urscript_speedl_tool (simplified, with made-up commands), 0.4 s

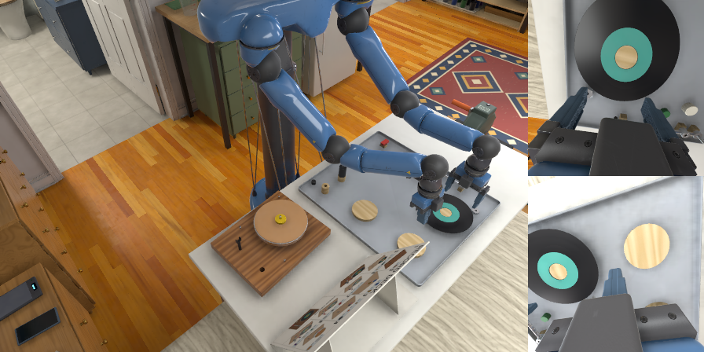R 455 1037 743, 6 99 -9, -82 -1 -57, 0. L 620 1048 843, -1 100 -1, -64 0 77, 94. Base. Camera 1109, -5 73 68, 100 6 0

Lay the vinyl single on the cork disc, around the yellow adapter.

right: speedl(in_tool([0.018, -0.044, 0.033, 0.00, -0.14, 0.00]), a=5)
right: rq_move(255)
left: speedl(in_tool([-0.053, -0.004, 0.007, -0.01, -0.04, 0.20]), a=5)
left: rq_move(1)
set_base([0.000, 0.000, 0.000])
